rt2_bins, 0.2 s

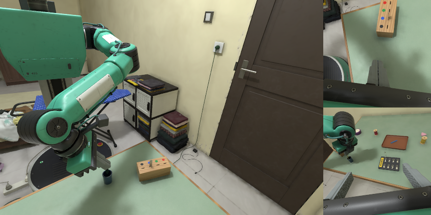R 585 -224 244, 72 45 -53, 52 -86 -3, 110. L 705 78 82, -4 53 -85, 95 -24 -20, 0. Camera 1059 7 463, -72 52 -46, 55 83 9

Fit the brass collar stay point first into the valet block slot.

0 128 128 128 128 128 128 0 133 139 150 127 125 128 255
